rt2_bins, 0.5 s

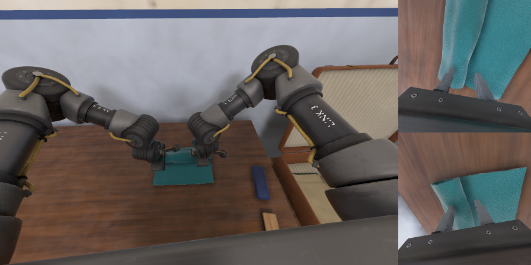R 456 -41 169, 32 6 -94, -95 0 -32, 46. L 457 124 168, 33 -6 -94, -94 0 -33, 47. Base. Head -6 49. Camera 128 -7 731, 66 -7 -75, -10 -100 0

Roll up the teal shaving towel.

0 149 128 151 118 175 125 138 149 128 151 137 175 130 137 128 128 128 128 128
